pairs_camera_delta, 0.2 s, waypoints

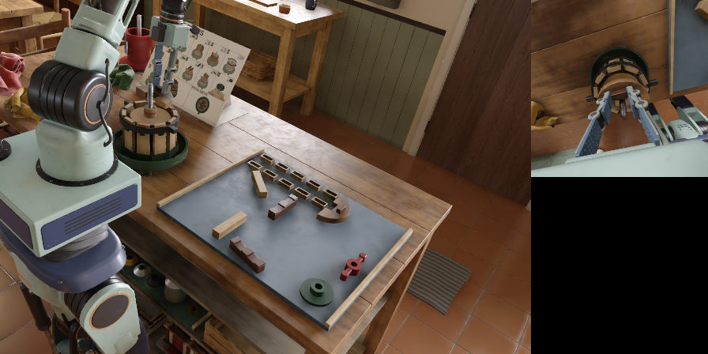R -306 -274 1363, -25 86 44, 77 45 -45, 33. Base. Camera 830, 15 -81 -56

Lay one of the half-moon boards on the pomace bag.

position x=-1 y=+6 z=+4 rotation rx=-0.2 ry=-0.5 rz=+0.3 grip=-33 | base forward=+0 left=+0 turn_left=+0.0
